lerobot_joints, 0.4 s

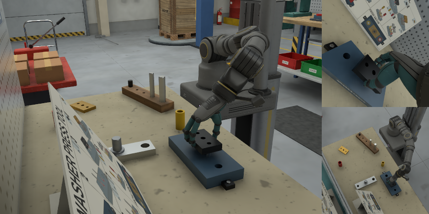R joints -92 72 -71 49 31 69 52, 380 491 67, 1 -12 -99, 100 -1 1, 50, tips 12 8 105, 20 70 105, 5 70 106. Torso joints 534. Base. Camera 722 1095 442, -33 -86 -38, -93 37 -3
{"j1.pos": -92.3, "j2.pos": 71.7, "j3.pos": -71.2, "j4.pos": 48.9, "j5.pos": 30.6, "j6.pos": 68.7, "j7.pos": 52.2, "grip.pos": 62, "thumb_x.pos": 12.1, "thumb_y.pos": 7.5, "thumb_z.pos": 104.6, "index_x.pos": 19.8, "index_y.pos": 69.9, "index_z.pos": 105.5, "middle_x.pos": 4.8, "middle_y.pos": 70.2, "middle_z.pos": 105.7, "t1.pos": 533.7, "forward.pos": 0.0, "left.pos": 0.0, "turn_left.pos": 0.0}

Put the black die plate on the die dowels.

{"j1.pos": -92.6, "j2.pos": 72.4, "j3.pos": -70.7, "j4.pos": 49.8, "j5.pos": 30.6, "j6.pos": 67.4, "j7.pos": 52.6, "grip.pos": 44, "thumb_x.pos": 14.3, "thumb_y.pos": 38.6, "thumb_z.pos": 97.6, "index_x.pos": 18.3, "index_y.pos": 52.9, "index_z.pos": 103.0, "middle_x.pos": 4.5, "middle_y.pos": 54.2, "middle_z.pos": 102.0, "t1.pos": 533.9, "forward.pos": 0.1, "left.pos": 0.0, "turn_left.pos": 0.0}
